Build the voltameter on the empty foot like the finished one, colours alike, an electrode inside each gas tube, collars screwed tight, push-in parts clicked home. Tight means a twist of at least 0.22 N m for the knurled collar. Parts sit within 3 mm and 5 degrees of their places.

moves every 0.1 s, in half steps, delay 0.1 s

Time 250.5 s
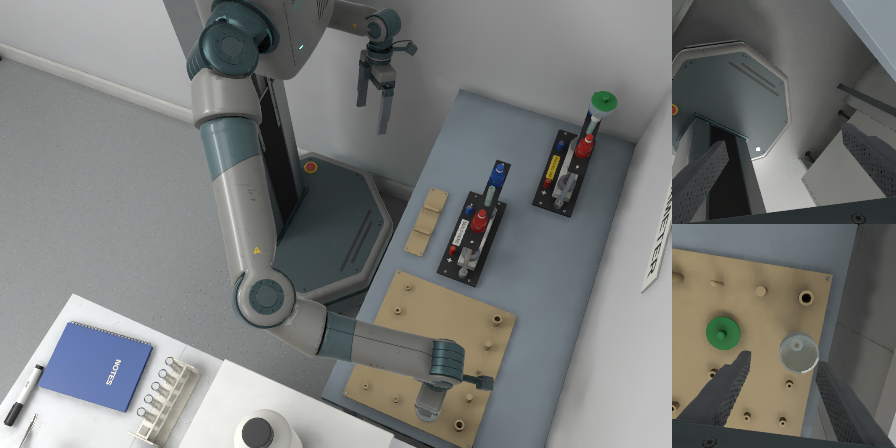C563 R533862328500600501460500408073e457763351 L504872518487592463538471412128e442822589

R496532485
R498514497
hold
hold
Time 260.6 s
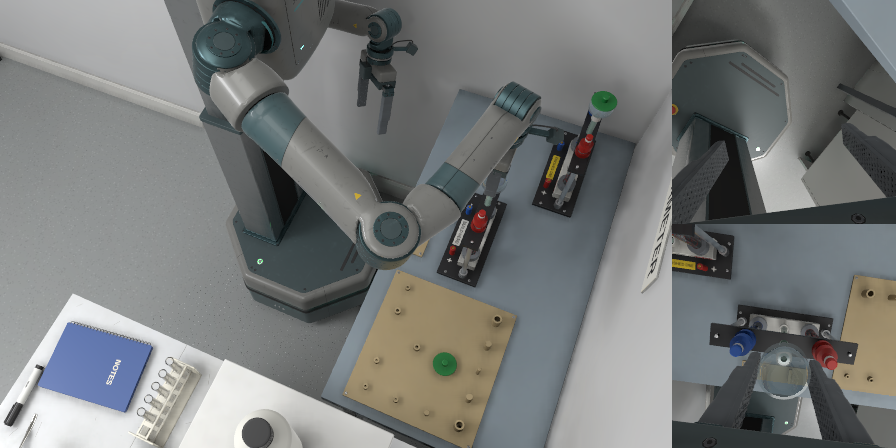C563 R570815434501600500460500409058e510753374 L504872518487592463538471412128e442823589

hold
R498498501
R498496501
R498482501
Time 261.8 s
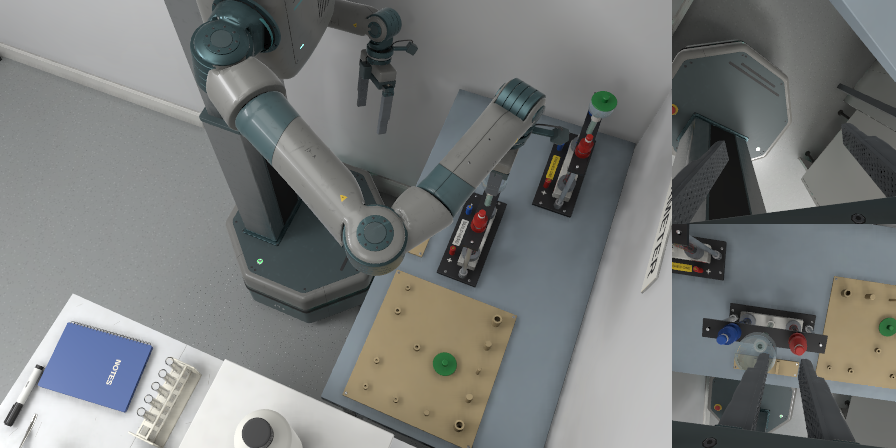C563 R566801422500600500460500409034e505745368 L504872518487592463538471412128e442822589

R462568388
R465576391
R467582397
R468584399
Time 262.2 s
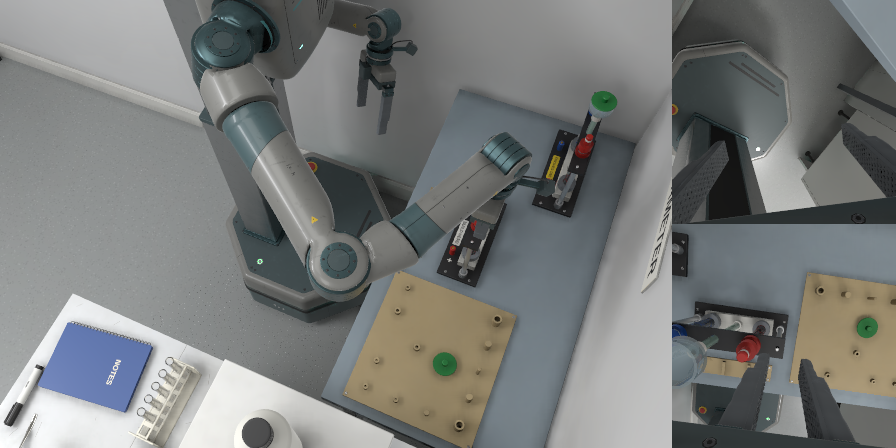C563 R560813403500600501460501409034e490749359 L504872518487592463538471412128e442822589

R468588401
R469590403
R470594407e445526484
R471596409e453524488
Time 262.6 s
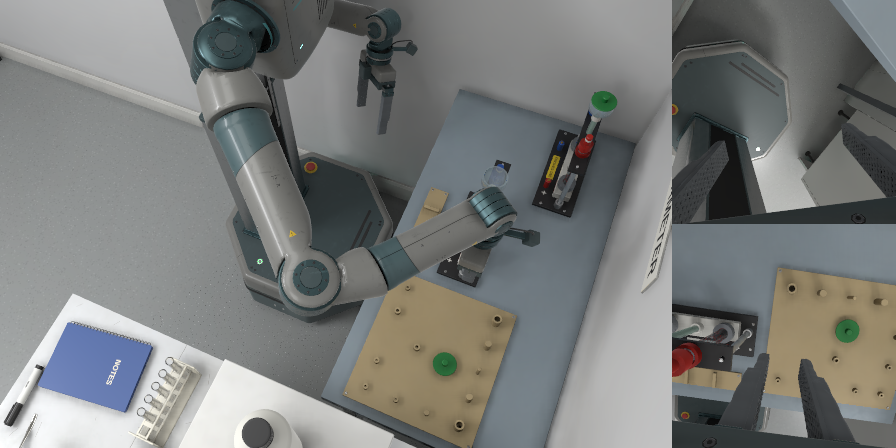C563 R555829386500600501460501409034e477754354 L504872518487592463538471412128e442822589

R472596411
R472598413
R471602416
R474604419
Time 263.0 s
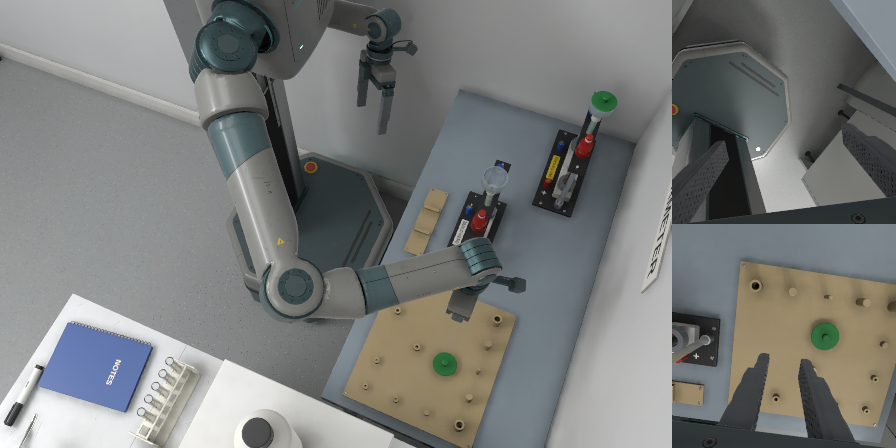C563 R550846370500600501460501409034e470759353 L504872518487592463538471412128e442822589

R476608423
R478610431
R481608442e506542518
R486590463
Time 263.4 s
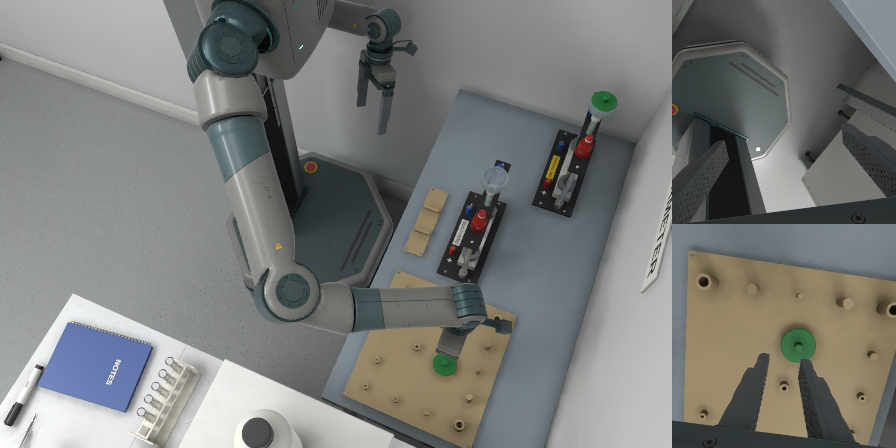C563 R546865357500600501460501409034e467766354 L504872518487592463538471412128e442822589

R493566480
R496536495
hold
R498502501
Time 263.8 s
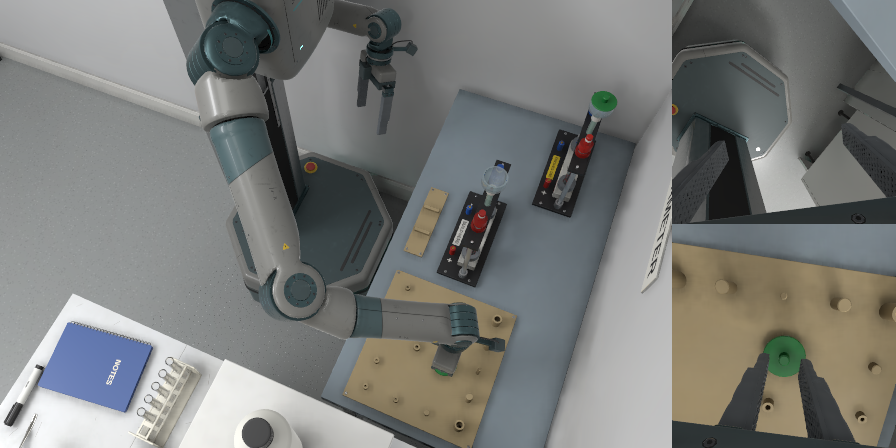C563 R544877353500600501460501408034e468772357 L504872518487592463538471412128e442822589

hold
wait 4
R501496504
hold
R501496504
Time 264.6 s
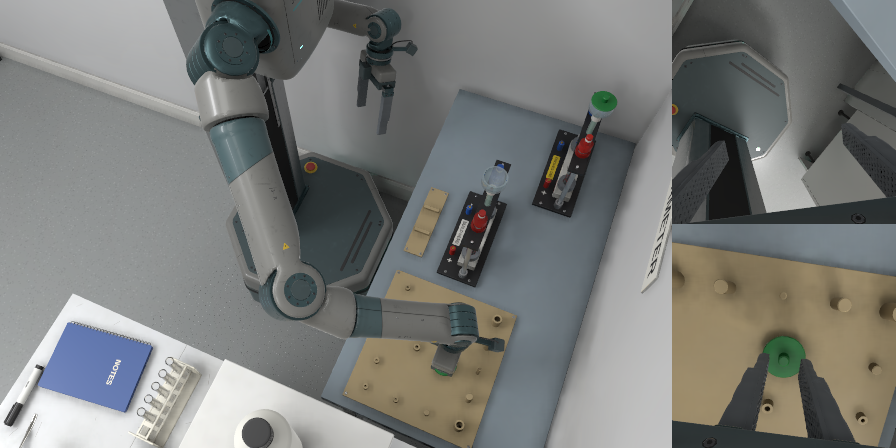C563 R544877353500600500460500409034e468772357 L504872518487592463538471412128e442822589

hold
hold
R498510501
R498524501
R497536502
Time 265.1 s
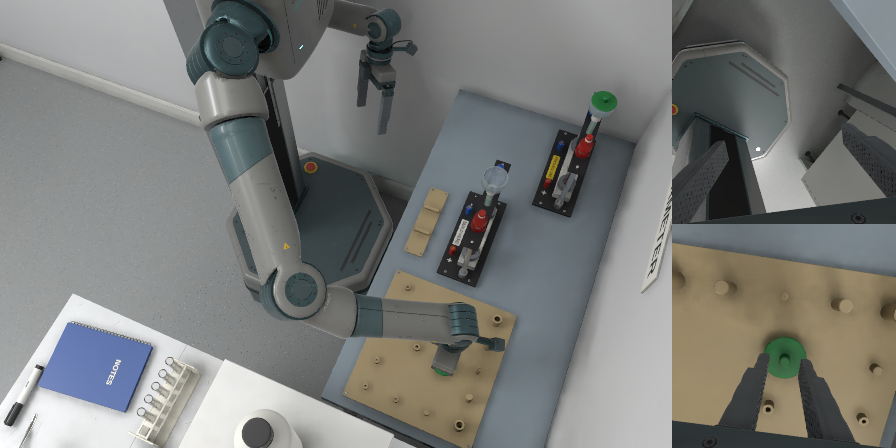C563 R544878353500600500460500409034e468772357 L504872518487592463538471412128e442822589

R500536503
R500524503
hold
hold
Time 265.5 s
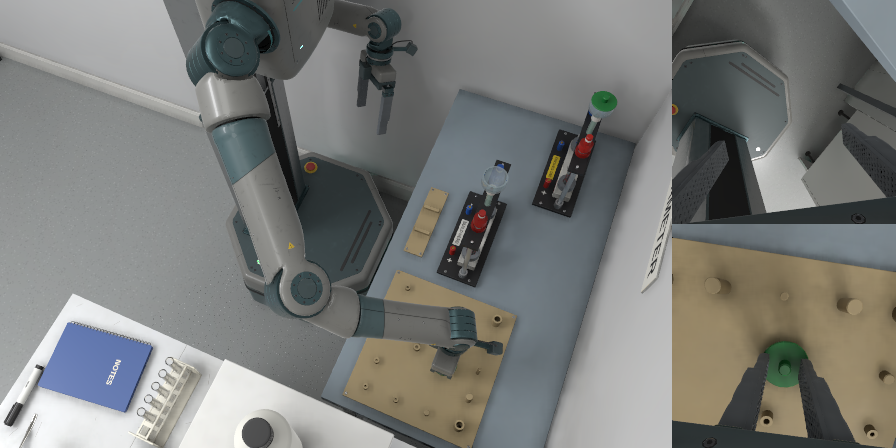C563 R544884353500600501460500409034e470775359 L504872518487592463538471412128e442822589

hold
R500498503500500500466
hold
hold
hold
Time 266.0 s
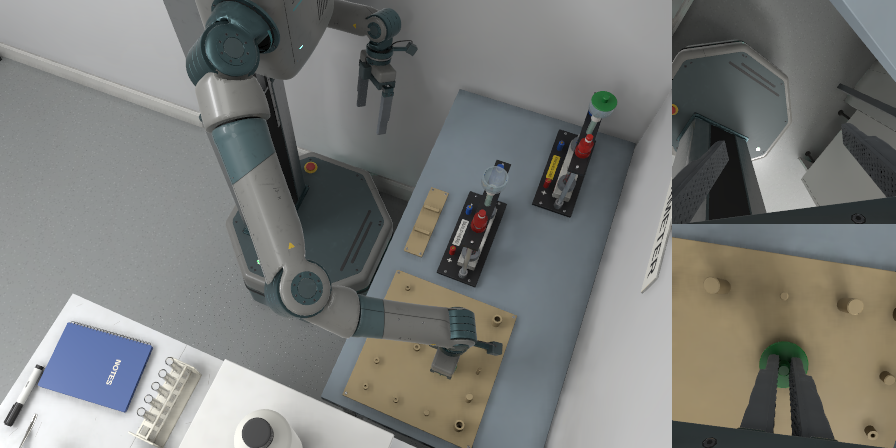C563 R544884353500600501460501409012e470776360 L504872518487592463538471412128e442822589

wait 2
R500480503
R499460506
R503426518
R508402537e491452474
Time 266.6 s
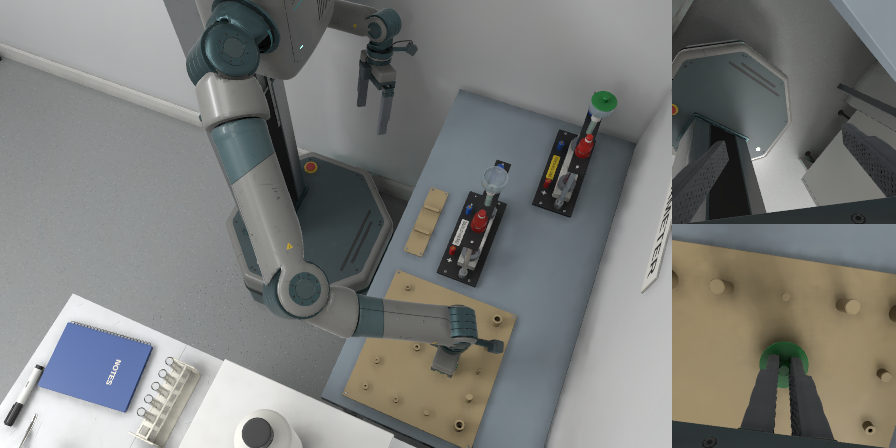C563 R545880353500600500460500409012e469775359 L504872518487592463538471412128e442822589

R515386556
R519382568
R521384577
R523386583
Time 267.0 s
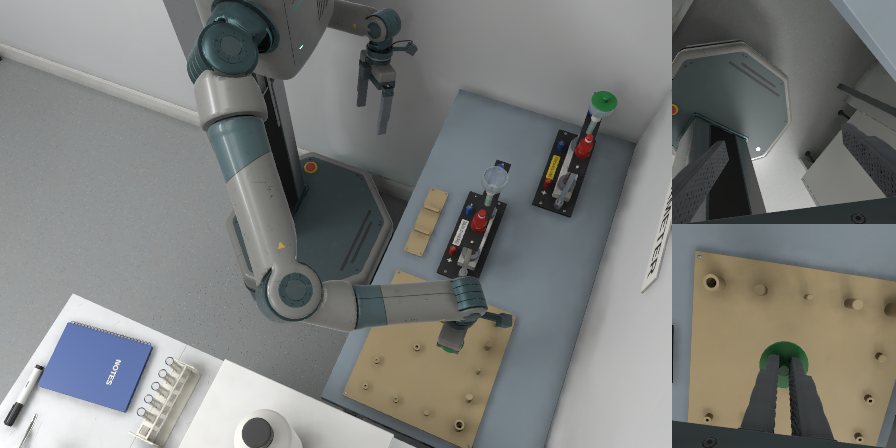C563 R548862362501600500460500409012e467766355 L504872518487592463538471412128e442822589

R523390586
R524392590
R525394592e544464504
R526396593498498501500
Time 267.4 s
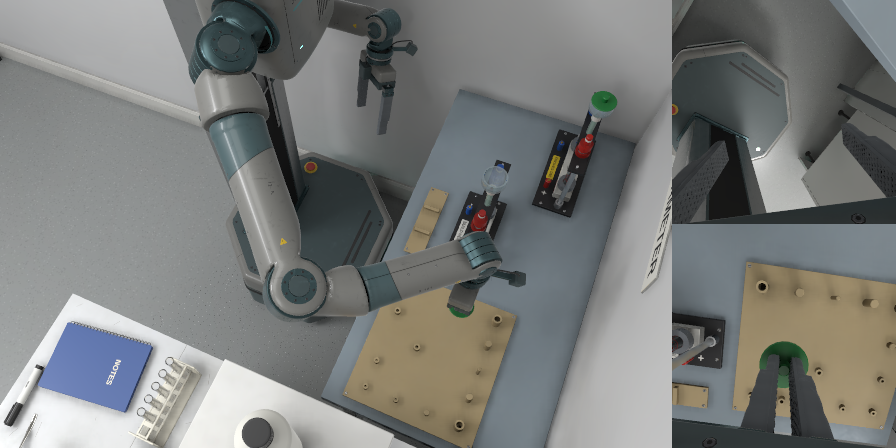C563 R552843377500600500459500409012e471761354 L504872518487592463538471412128e442822589

R527398595
R527400598
R527400598501500502500
R528402599
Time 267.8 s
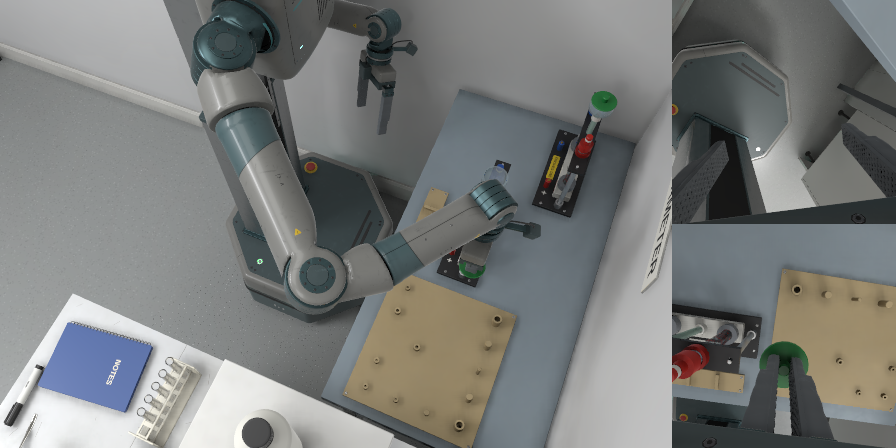C563 R557826393500600499460499408012e480755355 L504872518487592463538471412128e442822589

R529404601
R529408604e578460536
R530410605
R530414608
